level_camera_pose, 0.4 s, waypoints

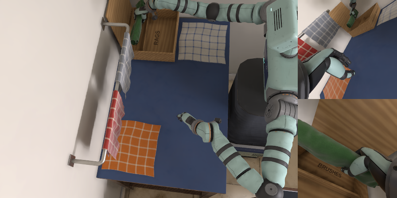R -162 1232 970, -14 98 -12, -95 -10 30, 1, tips 13 31 104, 18 45 105, 4 43 104. L 57 1222 390, -15 98 14, 73 20 -66, 20, tips 13 -23 104, 18 -56 105, 4 -56 105. Base. Camera 1364, -8 92 38, 100 9 0
R459808492486598488405490530001t500500500i500500500m500500500 L514806347485598514573520434020t500500500i500500500m500500500 B500500500

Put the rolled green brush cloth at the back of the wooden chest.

R457808495486598488405490530000t501505498i500496498m500499500
